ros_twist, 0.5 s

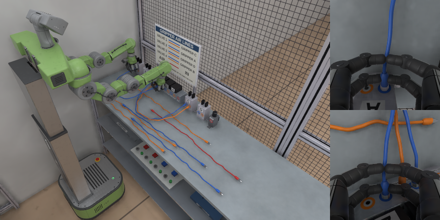R 667 -83 43, -4 39 -92, 4 92 39, 0, tips 19 -8 130, 18 7 130, -18 11 129, -18 -11 130. L 664 223 40, -4 1 -100, 5 100 0, 0, tips 18 8 129, 18 -6 130, -18 -12 129, -18 11 128. Base. Camera -296 -1262 1217, 49 55 -68, 75 -67 1

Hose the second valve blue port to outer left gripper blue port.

right_twist: {linear: {x: -0.024, y: -0.001, z: -0.006}, angular: {x: 0.00, y: 0.01, z: 0.00}}
right_gripper: {position: 0.000}
right_thumb: {thumb_x: 0.000, thumb_y: 0.000, thumb_z: 0.000}
right_index: {index_x: 0.000, index_y: 0.000, index_z: 0.000}
right_middle: {middle_x: 0.000, middle_y: 0.000, middle_z: 0.000}
right_ring: {ring_x: 0.000, ring_y: 0.000, ring_z: 0.000}
left_twist: {linear: {x: -0.023, y: 0.001, z: -0.007}, angular: {x: 0.00, y: 0.01, z: 0.00}}
left_gripper: {position: 0.000}
left_thumb: {thumb_x: 0.000, thumb_y: 0.000, thumb_z: 0.000}
left_index: {index_x: 0.000, index_y: 0.000, index_z: 0.000}
left_middle: {middle_x: 0.000, middle_y: 0.000, middle_z: 0.000}
left_ring: {ring_x: 0.000, ring_y: 0.000, ring_z: 0.000}
cmd_vel: {linear: {x: 0.003, y: 0.000}, angular: {z: 0.000}}
